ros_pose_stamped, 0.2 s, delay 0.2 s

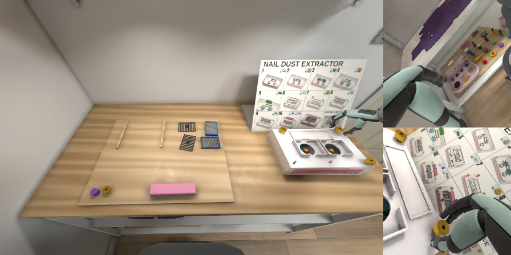R 544 -585 883, 0 1 -100, 89 46 0, 33, tips 12 17 105, 20 63 106, 6 63 105. L 70 331 469, 0 0 -100, -100 0 0, 81, tips 13 10 103, 18 -89 104, 3 -89 105. Base. Head 0 38. Camera 173 -2 1312, 66 0 -75, 0 -100 0
right_pose: {position: {x: 0.5440, y: -0.5854, z: 0.8828}, orientation: {x: -0.520, y: -0.854, z: -0.001, w: 0.003}}
right_gripper: {position: 0.0334}
right_thumb: {thumb_x: 0.0124, thumb_y: 0.0167, thumb_z: 0.1048}
right_index: {index_x: 0.0203, index_y: 0.0625, index_z: 0.1058}
right_middle: {middle_x: 0.0057, middle_y: 0.0627, middle_z: 0.1054}
left_pose: {position: {x: 0.0701, y: 0.3306, z: 0.4694}, orientation: {x: 0.707, y: -0.707, z: -0.003, w: 0.000}}
left_gripper: {position: 0.0806}
left_thumb: {thumb_x: 0.0127, thumb_y: 0.0103, thumb_z: 0.1033}
left_index: {index_x: 0.0178, index_y: -0.0890, index_z: 0.1043}
left_middle: {middle_x: 0.0034, middle_y: -0.0895, middle_z: 0.1053}
base: {forward: 0.0000, left: 0.0000, turn_left: 0.000}
head: {pan: 0.000, tilt: 0.662}

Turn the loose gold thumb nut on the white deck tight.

right_pose: {position: {x: 0.5435, y: -0.5844, z: 0.8829}, orientation: {x: -0.503, y: -0.865, z: -0.002, w: 0.001}}
right_gripper: {position: 0.0335}
right_thumb: {thumb_x: 0.0125, thumb_y: 0.0160, thumb_z: 0.1047}
right_index: {index_x: 0.0203, index_y: 0.0628, index_z: 0.1058}
right_middle: {middle_x: 0.0057, middle_y: 0.0625, middle_z: 0.1054}
left_pose: {position: {x: 0.0700, y: 0.3310, z: 0.4694}, orientation: {x: 0.707, y: -0.707, z: -0.002, w: 0.000}}
base: {forward: -0.0001, left: 0.0002, turn_left: 0.000}
